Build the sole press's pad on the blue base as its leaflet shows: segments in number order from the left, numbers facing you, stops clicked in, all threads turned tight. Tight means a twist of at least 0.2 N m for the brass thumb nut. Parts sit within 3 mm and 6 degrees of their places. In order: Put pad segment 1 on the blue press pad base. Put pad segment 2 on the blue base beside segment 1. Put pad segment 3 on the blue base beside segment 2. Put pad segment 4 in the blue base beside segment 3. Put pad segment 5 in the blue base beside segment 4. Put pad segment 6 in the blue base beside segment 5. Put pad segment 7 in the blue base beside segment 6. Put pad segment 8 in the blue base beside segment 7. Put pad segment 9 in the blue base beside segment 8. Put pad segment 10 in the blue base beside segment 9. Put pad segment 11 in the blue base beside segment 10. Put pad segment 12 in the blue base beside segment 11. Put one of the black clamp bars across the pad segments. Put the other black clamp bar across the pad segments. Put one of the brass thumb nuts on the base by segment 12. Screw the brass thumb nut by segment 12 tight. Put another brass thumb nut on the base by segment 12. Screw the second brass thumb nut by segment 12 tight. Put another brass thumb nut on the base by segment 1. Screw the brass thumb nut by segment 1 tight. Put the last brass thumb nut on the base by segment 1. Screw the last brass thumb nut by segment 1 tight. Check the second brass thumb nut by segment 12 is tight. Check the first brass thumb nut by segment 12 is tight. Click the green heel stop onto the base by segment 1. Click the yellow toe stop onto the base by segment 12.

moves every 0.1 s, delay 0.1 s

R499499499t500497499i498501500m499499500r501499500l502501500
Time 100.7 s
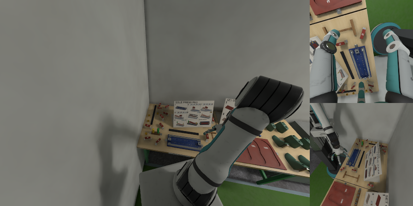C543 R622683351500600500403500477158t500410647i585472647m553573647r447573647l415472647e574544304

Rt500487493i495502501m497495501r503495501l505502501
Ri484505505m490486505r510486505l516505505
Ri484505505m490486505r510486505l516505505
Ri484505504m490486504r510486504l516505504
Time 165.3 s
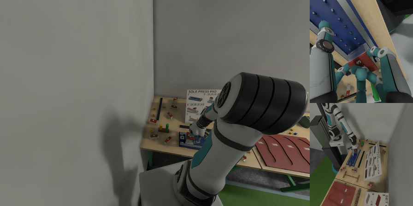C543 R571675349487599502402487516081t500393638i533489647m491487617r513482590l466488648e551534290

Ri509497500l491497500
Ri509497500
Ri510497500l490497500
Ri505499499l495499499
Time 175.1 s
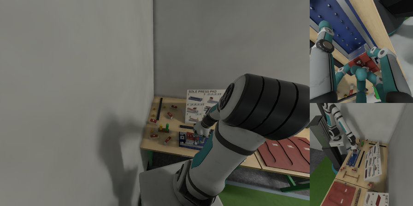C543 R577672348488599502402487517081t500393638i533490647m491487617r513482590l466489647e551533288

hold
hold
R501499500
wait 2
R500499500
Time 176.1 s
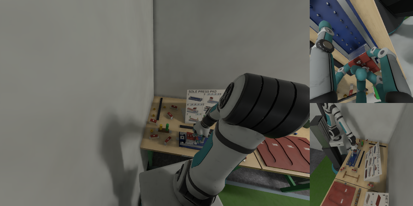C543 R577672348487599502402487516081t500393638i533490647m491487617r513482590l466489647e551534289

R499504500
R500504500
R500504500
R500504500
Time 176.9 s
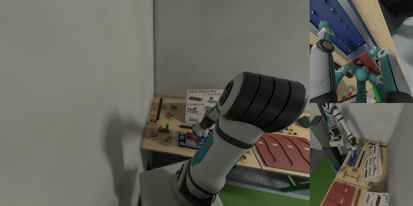C543 R576676348486599502402486515081t500393638i533490647m491487617r513482590l467489647e553534292

Ri509497500l491497500
Ri509497500l491497500
Ri510497500l490497500
Ri506498500l494498500
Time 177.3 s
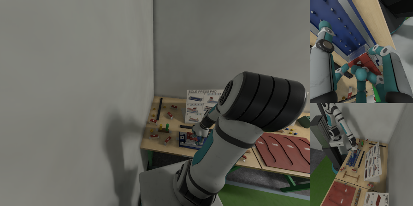C543 R576676348486599502402486515081t500393638i541488647m491487617r513482590l459486647e553535292

Ri503498500l497499500
hold
Rl501500500
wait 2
R502490499
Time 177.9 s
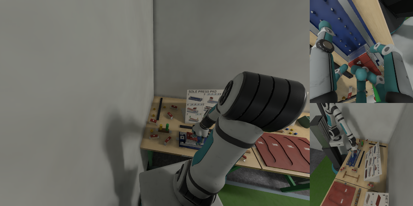C543 R576676348486599502402486515081t500393638i545485647m491487617r513482590l455485647e553535292

R505481500500500499500
R517481502500500497500
R531486504499500495500
R545492506498500492500
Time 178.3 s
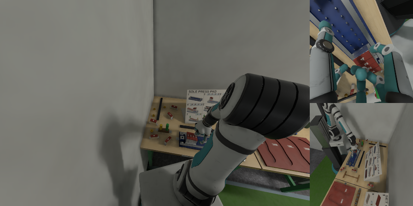C543 R582669349489599502402489515081t500393638i545485647m491487617r513482590l455485647e552533288

R553498508498500489500
R555501508498500487500
R555502508498500485500
R555502508498500484500
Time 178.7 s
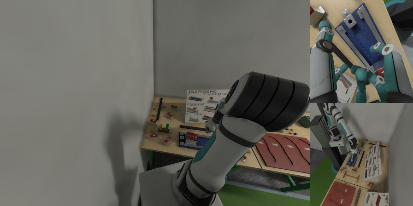C543 R605669352506600499401506515081t500393638i545485647m491487617r513482590l455485647e557535293

R555502508498500485500
R555502508498500486500
R554502508498500486500
R548503507499500488500
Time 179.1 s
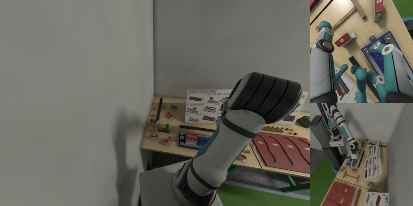C543 R630670356526596496405526515081t500393638i545485647m491487617r513482590l455485647e565539300

R539505505499500491500
R526507503499500494500
R515508502
R506505501
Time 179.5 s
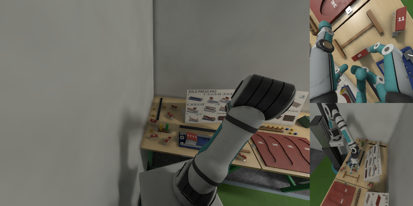C543 R645672358536593494408537514081t500393638i545485647m491487617r513482590l455485647e572544306

hold
hold
hold
hold
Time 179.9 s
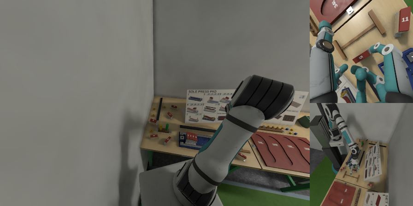C543 R646673358537593494408537514081t500393638i545485647m491487617r513482590l455485647e573545307

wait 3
R499499499
hold
hold
R500510499500500499500
R501521499
R500523499
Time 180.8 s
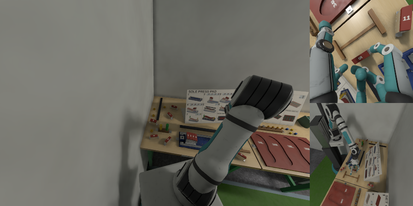C543 R646676358537593494409538514081t500393638i545485647m491487617r513482590l455485647e574546308

R500517499
R499509499
hold
hold
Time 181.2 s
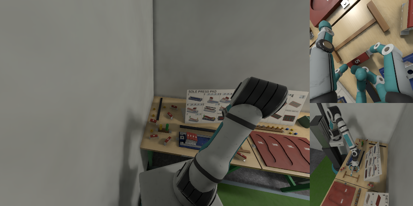C543 R646683358537592494409538514081t500393638i545485647m491487617r513482590l455485647e577549311

hold
Ri490503500l510504500
hold
Ri490503500l510504500
Ri492503500l507502500
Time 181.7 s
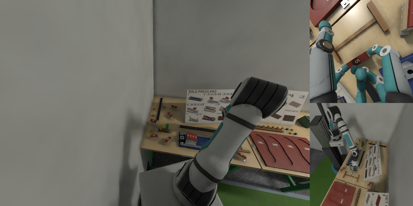C543 R646683358538592494409538514081t500393638i538488647m491487617r513482590l463488647e577549311

Ri495502499l506502499
Ri495502499l509503498
Ri492503498l512503497
Ri489503497l513503497
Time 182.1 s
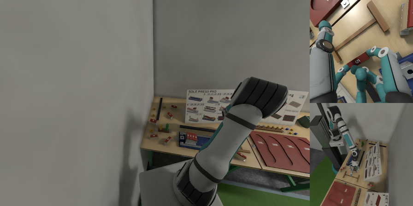C543 R646683358538592494409538514081t500393638i534489647m491487617r513482590l466490647e577549311

Ri486503496l514502496
Ri484502495l515501495
Ri484501495
hold
R500498499
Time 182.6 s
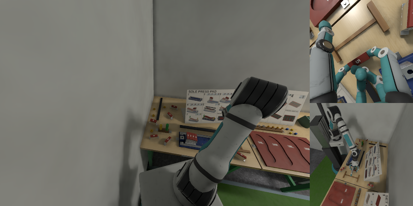C543 R646683358538592494409538514081t500393638i534490648m491487617r513482590l467490648e577549311

R499490499502503501500
R498480499504508502500
R493472498507518503500
R487469497511528505500
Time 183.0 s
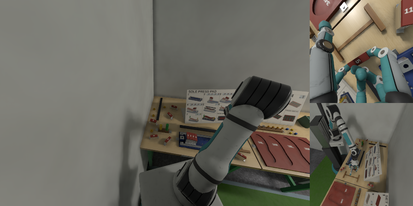C543 R645677357535593494410535524081t500393638i534490648m491487617r513482590l467490648e575547309

R481473495512533507500
R477479494512536508500
R476485495511537508500
R475489495509537508500
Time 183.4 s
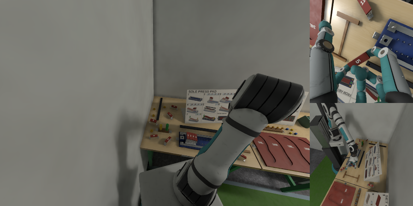C543 R637667356523597497432518571081t500393638i534490648m491487617r513482590l467490648e569541302

R476492494508537509500
R476494494507538509500
R477496494505538509500
R477497495504538509500
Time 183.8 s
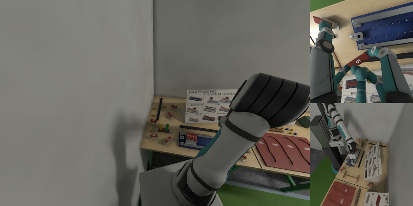C543 R626664354509600499481503598081t500393638i534490648m491487617r513482590l467490648e565538297

R477498494503538510500
R477499494502538510500
R478499495500538510500
R477499495498538511500
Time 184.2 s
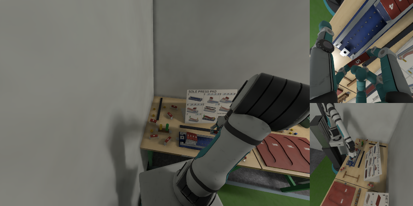C543 R615664352495600502539500592081t500393638i534490648m491487617r513482590l467490648e563537294

R476500494497538511500
R475500494496537510500
R474501494495537511500
R474502494494537511500
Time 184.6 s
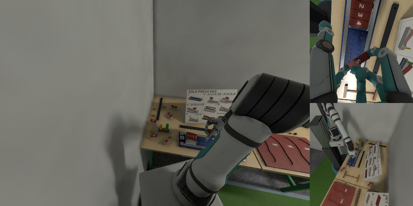C543 R604664349481598504582514555081t500393638i534490648m491487617r513482590l467490648e562536293

R473506493492536511500
R472510493491534511500
R476515495492529510500
R483518496493523508500
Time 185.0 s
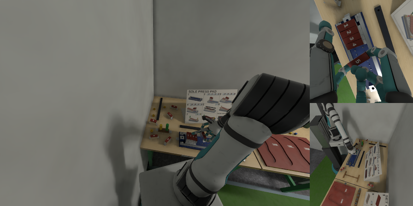C543 R592668347468594506595532503081t500393638i534490648m491487617r513482590l467490648e561536292

R491518497496514505500
R497515499498506502500
R499507500
R500501499
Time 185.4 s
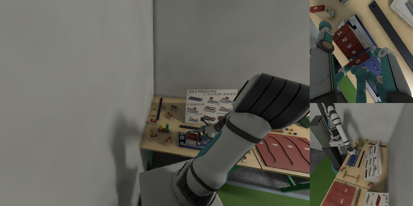C543 R588675346463593507591538484081t500393638i534490648m491487617r513482590l467490648e565538296

R500499499
hold
hold
R499500499
R498502498
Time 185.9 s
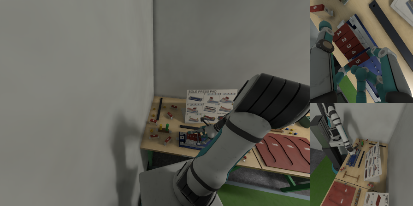C543 R588675346463593507591538484081t500393638i534490648m491487617r513482590l467490648e566538296

R497503498
R497503499
R498503499
R499504499
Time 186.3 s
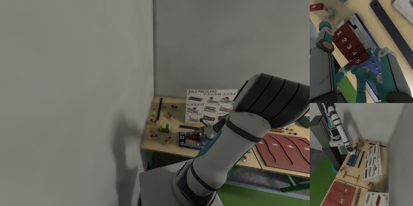C543 R587677346463593507591538484081t500393638i534490648m491487617r513482590l467490648e566538297

R500504500
R500505500
R500506499
R500497499
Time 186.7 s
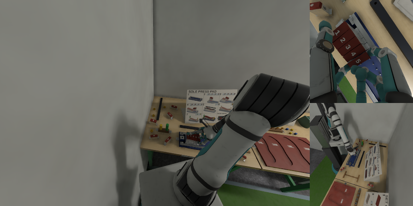C543 R587679346463593507591538484081t500393638i535490648m491487617r513482590l468490647e567539298

hold
hold
hold
hold
hold
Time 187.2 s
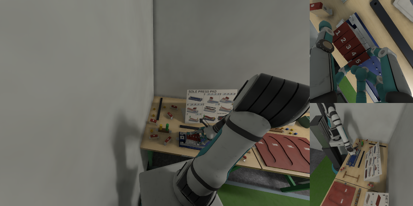C543 R587678346463593507591538484081t500393638i535489648m491487617r513482590l468490647e566539297

R499500499
R499500497
R499501497499501500500
R500500498
R500500499
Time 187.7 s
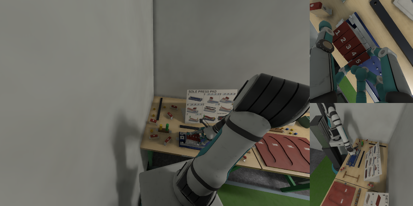C543 R587678345463593507591537483081t500393638i535489648m491487617r513482590l468490647e567539297

R499500500
R498500501
R498500500
R499500498
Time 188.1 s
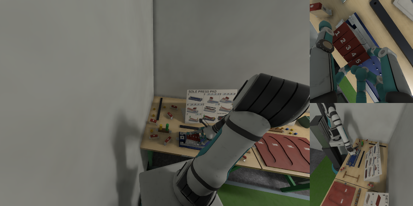C543 R586678346463593506591537483081t500393638i535489648m491487617r513482590l468491647e567539298

R500500498
R500501498
R500503498
R500504499
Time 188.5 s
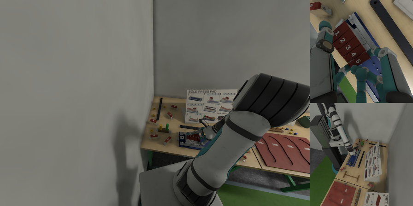C543 R587679346463593507591537483081t500393638i535489648m491487617r513482590l468491647e567539298

R500503499
hold
hold
Ri509497500l490497500
Ri510497500l492497500
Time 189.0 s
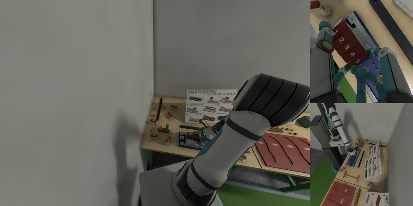C543 R587680346463593507591538483081t500393638i535488648m491487617r513482590l468490647e568540299

Ri510497500l492497499
Ri509497500l490497500
Ri503499499l493498500
Ri500500499l496498500
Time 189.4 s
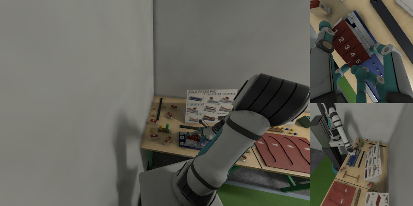C543 R587680345463593506591537483081t500393638i546485648m491487617r513482590l458487647e568540299

hold
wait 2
R499488500501498499500
R497475500501494498500
R489465500503484495500
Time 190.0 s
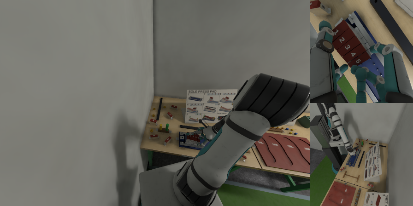C543 R586678345463593506592537484081t500393638i545485647m491487617r513482590l456485647e566539297

R481463500505474492500
R472468501505468491500
R467477502505465491500
R466485503504464492500
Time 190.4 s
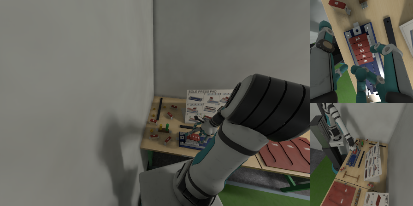C543 R579663346473596501594527520081t500393638i545485647m491487617r513482590l456485647e552533286

R466490502502463492500
R467493502501463493500
R467495502499463494500
R467497502498463495500
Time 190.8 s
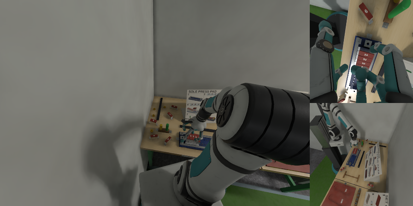C543 R564658347488599493571514569081t500393638i545485647m491487617r513482590l456485647e544532278

R467499503497462495500
R468501502495462496500
R467502502494463497500
R466504502493464498500
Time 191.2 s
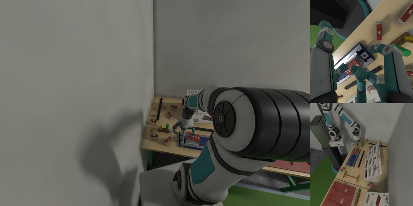C543 R550658347503599485522514597081t500393638i545485647m491487617r513482590l456485647e543532278

R466507502491464499500
R466512502490464499500
R466517502490466500500
R473522502490471500500
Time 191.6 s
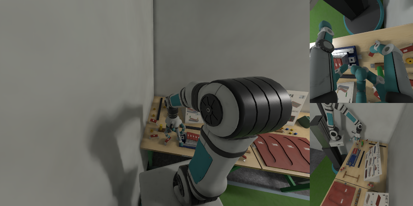C543 R535661348517596478468527591081t500393638i545485647m491487617r513482590l456485647e539533288

R481525501491476501500
R490522500494484501500
R497516500496491501500
R500508499498496501500
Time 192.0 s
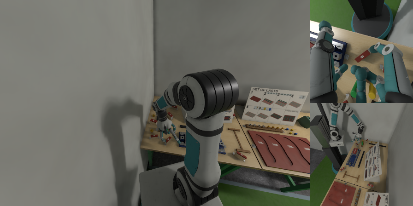C543 R526671349526593473438538569081t500393638i545485647m491487617r513482590l456485647e532537301

R501502499
hold
hold
hold
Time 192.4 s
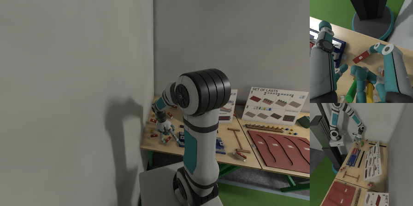C543 R526674349527592472436539566081t500393638i545485647m491487617r513482590l456485647e531538304

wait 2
R502499499
R503499499
hold
R501500500
hold
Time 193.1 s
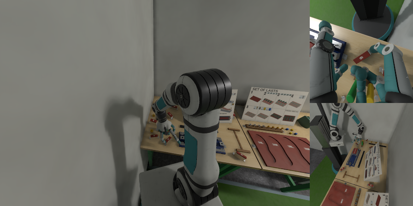C543 R526674349527592472436538566081t500393638i545485647m491487617r513482590l456485647e532538304

R501501499
R502510500
R502520501501499500500
R501522501
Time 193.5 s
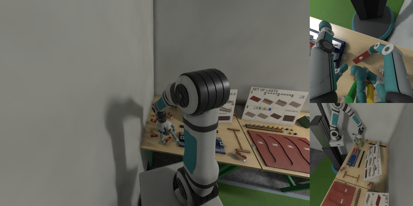C543 R526676349527592472436538566081t500393638i545485647m491487617r513482590l456485647e531539306

R501517499
R501509499500500500500
hold
hold
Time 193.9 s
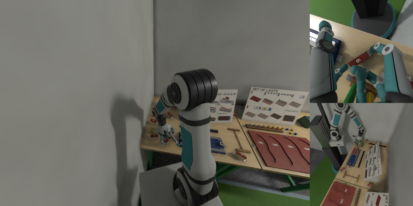C543 R527683349527592473435538566081t500393638i545485647m491487617r513482590l456485647e529542311

hold
Ri491503500l509503500
hold
Ri491503500l509503500
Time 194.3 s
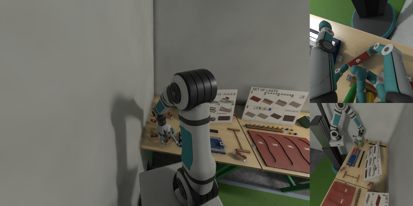C543 R527683349527592473435538566081t500393638i542486647m491487617r513482590l459486647e529542311

Ri491503500l508503500
Ri494502500
Ri493503499
Ri490503498l507502499
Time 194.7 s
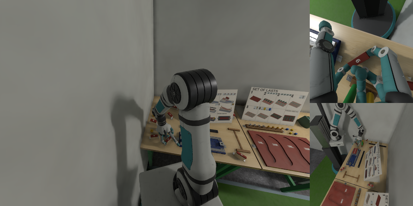C543 R527683349527592473435538566081t500393638i535489648m491487617r513482590l466489647e529542311

Ri488504497l509503497
Ri487503496l512504496
Ri485503495l514504495
Ri485502494l515503494
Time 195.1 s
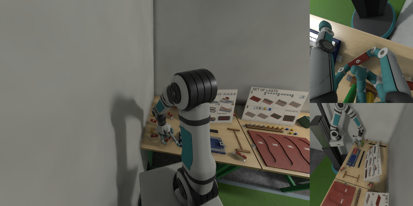C543 R527683349527592473435538566081t500393638i533490648m491487617r513482590l466490647e529542311

Ri484501494l516501494
R502498499
R503489498501502501500
R506479497503506502500
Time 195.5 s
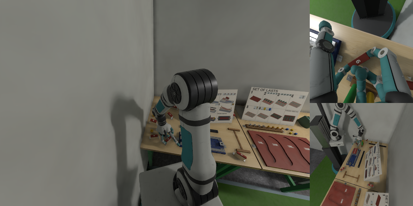C543 R527682349527592473435538566081t500393638i533490647m491487617r513482590l466491647e529541311

R513470495507514503500
R519464493510521505500
R523465491510526507500
R525470491510528507500
